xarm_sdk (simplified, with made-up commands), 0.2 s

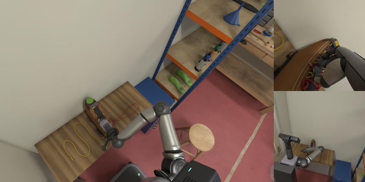R 519 -74 115, 48 -20 -86, 87 3 48, 5, tips 15 27 91, 15 52 92, 6 37 62, -8 34 55. Base. Camera 251 88 1043, 27 -46 -84, -68 -71 17
arm.set_servo_cartesian([519.2, -74.0, 114.5, 150.5, 10.6, 85.9])
arm.set_gripper_position(50)
arm.move_thumb(14.8, 27.2, 90.5)
arm.move_index(14.9, 52.2, 91.9)
arm.move_middle(5.6, 36.8, 62.0)
arm.move_ring(-8.3, 34.0, 55.3)
base.move(0.0, 0.0, 0.0)

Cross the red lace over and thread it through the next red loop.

arm.set_servo_cartesian([524.8, -69.3, 105.6, 149.5, 16.9, 83.0])
arm.set_gripper_position(51)
arm.move_thumb(14.9, 27.3, 90.5)
arm.move_index(14.7, 52.3, 91.9)
arm.move_middle(5.6, 36.9, 61.4)
arm.move_ring(-8.3, 34.0, 55.4)
base.move(0.0, -0.2, 0.0)
